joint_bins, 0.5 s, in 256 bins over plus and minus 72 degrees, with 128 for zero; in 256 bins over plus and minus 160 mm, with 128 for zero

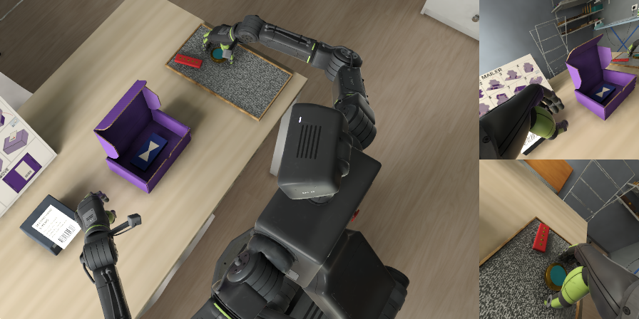R joints 37 55 -34 83 53 -57 15, 564 -414 802, 1 0 -100, 100 0 1, 82, tips 15 -2 124, 21 95 126, 4 95 125, -13 96 122, -27 97 106. L joints 36 73 -34 118 81 -44 23, 469 238 952, 11 -40 -91, -92 31 -25, 21, tips 15 -29 124, 22 -65 125, 4 -65 125, -13 -65 122, -27 -68 109. Torso joints 371. Base. Camera -39 487 2306, 20 -37 -91, -84 -55 4

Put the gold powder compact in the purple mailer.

128 128 128 128 128 128 128 178 128 137 128 128 122 128 128 122 128 128 122 128 128 125 129 128 128 128 128 128 128 128 57 128 128 128 128 128 128 128 128 128 128 128 128 128 128 128 128 128 128 128
